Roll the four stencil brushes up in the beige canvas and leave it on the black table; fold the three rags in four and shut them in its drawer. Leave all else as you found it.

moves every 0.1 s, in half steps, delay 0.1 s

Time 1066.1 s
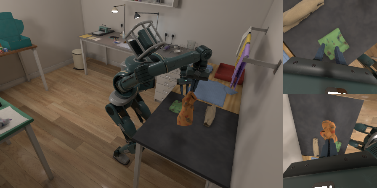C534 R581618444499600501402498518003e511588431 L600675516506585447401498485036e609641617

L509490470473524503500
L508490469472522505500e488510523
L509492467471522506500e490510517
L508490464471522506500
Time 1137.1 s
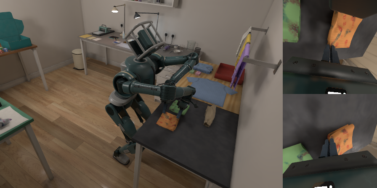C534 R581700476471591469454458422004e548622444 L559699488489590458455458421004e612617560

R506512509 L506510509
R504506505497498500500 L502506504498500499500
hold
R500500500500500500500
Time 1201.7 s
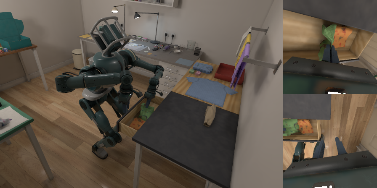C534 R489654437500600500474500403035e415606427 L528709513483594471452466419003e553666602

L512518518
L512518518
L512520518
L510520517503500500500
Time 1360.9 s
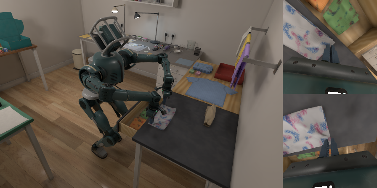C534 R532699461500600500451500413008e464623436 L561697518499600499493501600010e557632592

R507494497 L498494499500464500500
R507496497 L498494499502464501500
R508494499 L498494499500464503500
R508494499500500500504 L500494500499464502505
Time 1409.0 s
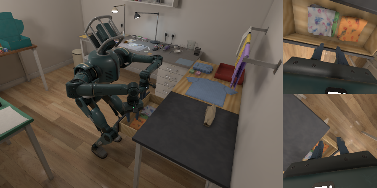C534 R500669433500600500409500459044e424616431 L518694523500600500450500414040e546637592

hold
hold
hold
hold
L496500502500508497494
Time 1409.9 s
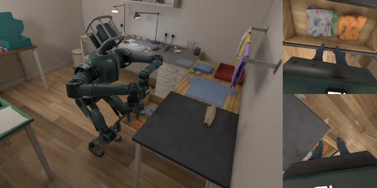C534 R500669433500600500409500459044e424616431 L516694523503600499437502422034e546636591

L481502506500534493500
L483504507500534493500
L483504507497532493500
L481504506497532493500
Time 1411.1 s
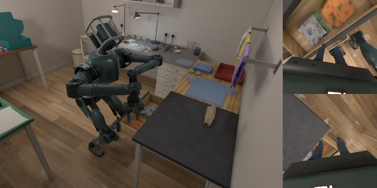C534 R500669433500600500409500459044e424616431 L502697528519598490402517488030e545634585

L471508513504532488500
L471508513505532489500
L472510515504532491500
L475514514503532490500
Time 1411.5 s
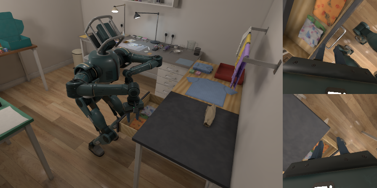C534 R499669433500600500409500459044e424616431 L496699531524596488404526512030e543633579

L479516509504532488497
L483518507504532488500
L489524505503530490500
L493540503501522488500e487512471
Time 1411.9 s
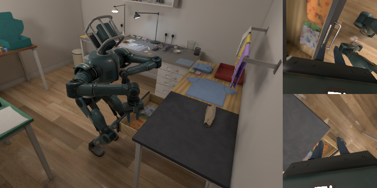C534 R499669433500600500409500459044e424616431 L491703533530594483414534538027e541634573

L497556500498514486500e486526465
Re500500500 L498564499497508488500e485536467
L500564500497506490500
L504558498499506494500
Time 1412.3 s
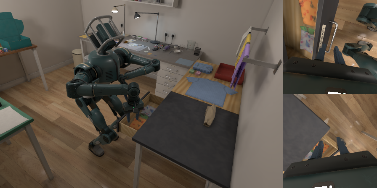C534 R500669433500600500409500459044e424616431 L491715533536591479420542544027e538641566

L509550494500504497500
L510538493
L512526494
L508512496
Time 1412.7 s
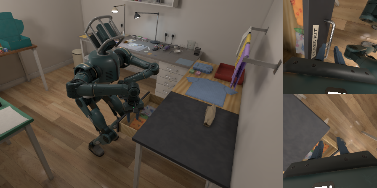C534 R500669433500600500409500459044e424616431 L493725532538590478423544546027e537646566

hold
hold
L504510498500498500497
L508520496
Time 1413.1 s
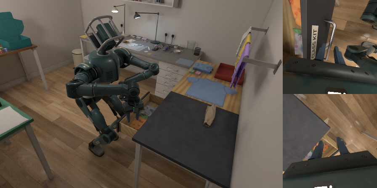C534 R499669433500600500409500459044e424616431 L493726532538590478423544546027e538646566

L509524494
L506522495
L505514496
hold
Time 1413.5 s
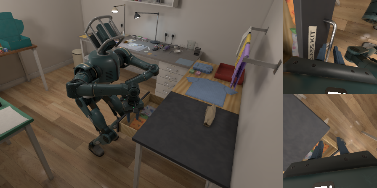C534 R500669433500600500409500459044e424616431 L495731531538590478422544545024e537649566

hold
L500500500498500499476
hold
L499500502500500500500
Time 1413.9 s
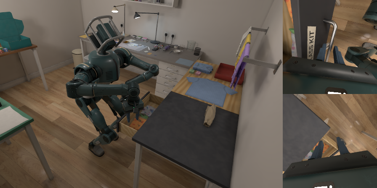C534 R500669433500600500409500459044e424616431 L495731531538590478422544545020e537649566

hold
hold
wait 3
L505500496500500500500
L515500489500500497500
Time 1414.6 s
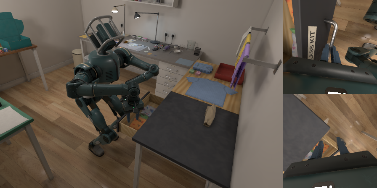C534 R500669433500600500409500459044e424616431 L496731530539590478422545545010e538649567

L531502481497500493500e503484500
L540502475494500491500
L544502473494500491500
L544502473494502491500
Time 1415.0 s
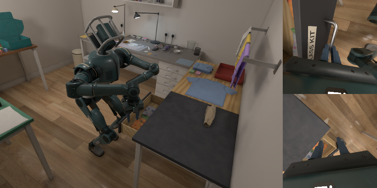C534 R499669433500600500409500459044e424616431 L501731527542588476424548544010e538646567

L543502472494502491500
L541502473494502491500
L544502470494500488500
L544502470492500487500
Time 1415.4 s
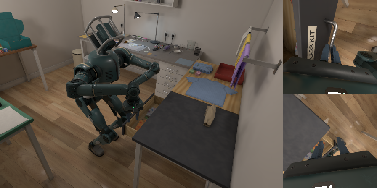C534 R499669433500600500409500459044e424616431 L509731523546584473427554542010e539645569

L544502470492502487500
L544502470492502487500e497492493
L544502470491502486500e496496492
L541502470491502486500e501516506
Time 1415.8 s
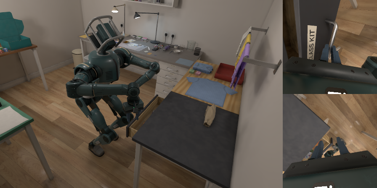C534 R499669433500600500409500459044e424616431 L518731518554578469432562539010e539644568

L541502470492502487500e506526516
L541502470493502490500e503518512
L541502470494502491500e503516512
L541502470495502494500e506522522
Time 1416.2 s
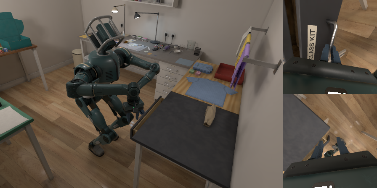C534 R499669433500600500409500459044e424616431 L526731513560572465438570536010e540648571

L538502471496502495500
L533502475496500495500
L525502479496500495500
L520502482
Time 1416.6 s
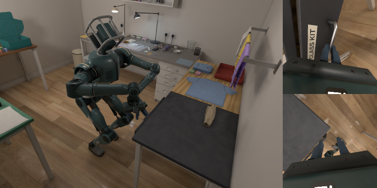C534 R499669433500600500409500459044e424616431 L533731509563569464441573535010e541650573

L512502487498502499500
hold
hold
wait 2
L507502490
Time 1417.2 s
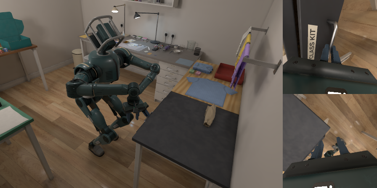C534 R499669433500600500409500459044e424616431 L534731508564568464441573534010e541650573

L510502490
L511502491
L511502491
L511502491
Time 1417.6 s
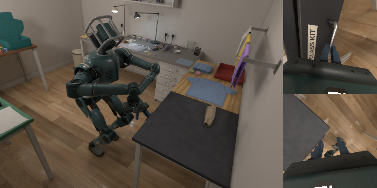C534 R499669433500600500409500459044e424616431 L536731508564568463441573534010e541649573

L511502491
L511502491
L511502491
L511502491
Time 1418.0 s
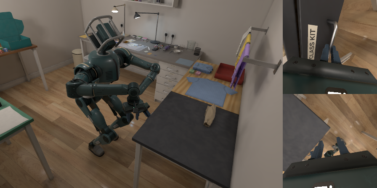C534 R499669433500600500409500459044e424616431 L537731507564568463441573534010e541649574

L511502491
hold
L509502491
L509502491
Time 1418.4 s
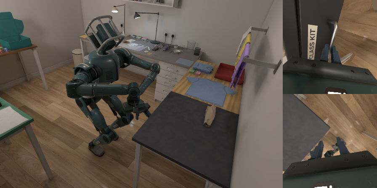C534 R499669433500600500409500459044e424616431 L538731506564568463441573534010e541649574

L509502491
L509502491
L509502491
L509502491
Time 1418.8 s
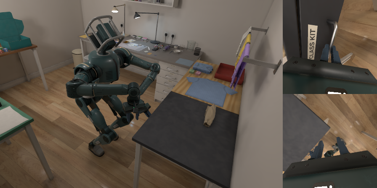C534 R499669433500600500409500459044e424616431 L539731506564568463441573534010e541649574

L509502491
L509502491
L511502491
L513502489
L514502488
L501502498
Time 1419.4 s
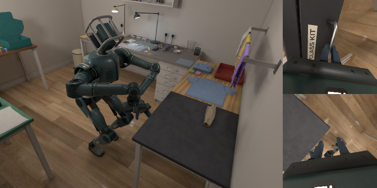C534 R499669433500600500409500459044e424616431 L539731506563568464441573535010e541649574

hold
hold
L501502498500500500500
hold
hold
L500500500
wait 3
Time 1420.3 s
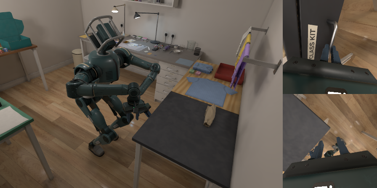C534 R500669433500600500409500459044e424616431 L539731506564568463442574534010e541649574

R500500500500500500511 L500500500500500500514
hold
hold
hold
R500500500500500500511 L497498500
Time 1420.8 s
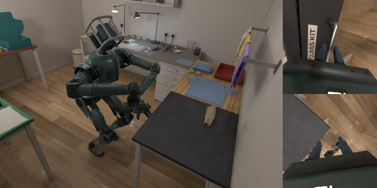C534 R500669433500600500409500459055e424616431 L539731506564568463442574534024e541649574

L488488506
R500500500500500500514 L477476511498500499526
L469468519
R500500500500500500514 L463466528500500500540
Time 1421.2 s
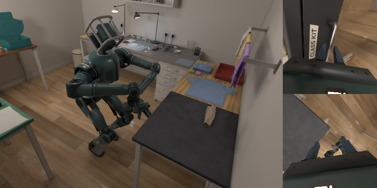C534 R500669433500600500409500459077e424616431 L535727507564567463442574534031e541647575

L464464533502500501540
R500500500500500500513 L472460536502500504540e506470512
L483456537505498511536e513460529
R500500500500500500513 L495454538507496517500e517458544
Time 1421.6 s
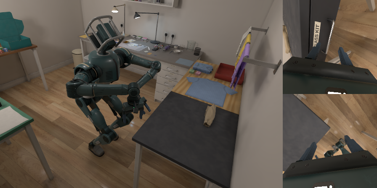C534 R500669433500600500409500459099e424616431 L528719515562569463440572534067e543641579

Re500502500 L502454538509496519500e515456555
R500500500 L506456539507496517500e512456558
L509456539507496517500
L510454537507496517520
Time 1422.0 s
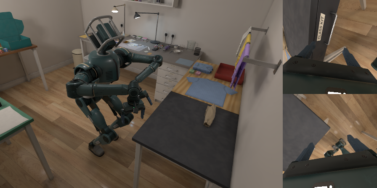C534 R500669433500600500409500459110e424616431 L529707524552580470428560536090e546632592

L510454537509496519500
L512454535509496519500
L513452534508494520500
L514452535508492520500
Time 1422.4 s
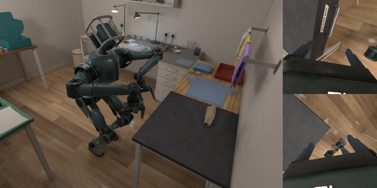C534 R499669433500600500409500459110e424616431 L532697532540589476419546536110e546624606

L514452535509492519500
L514454535509494519500
L515458531508494516500e487478542
L513464527507494515500e487480532
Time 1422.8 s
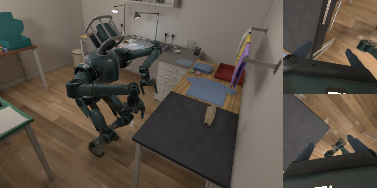C534 R500669433500600500409500459110e424616431 L535686539528594483412532534110e543619618

L509472519506496512500
L508480513504498508500
hold
hold
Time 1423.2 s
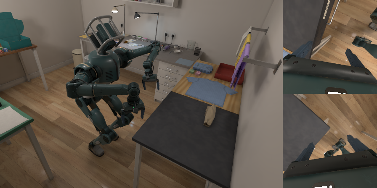C534 R500669433500600500409500459110e424616431 L536682542522597487409526533110e542617622

hold
L500500500
hold
hold
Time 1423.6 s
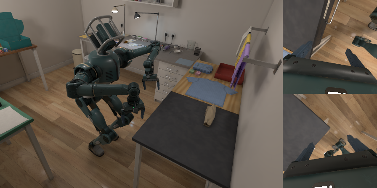C534 R500669433500600500409500459110e424616431 L536682542522597487409526533110e542617622

hold
hold
hold
hold
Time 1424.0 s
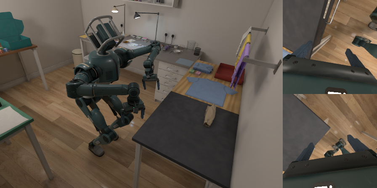C534 R500669433500600500409500459110e424616431 L536682542523596487409526533110e542617622

done
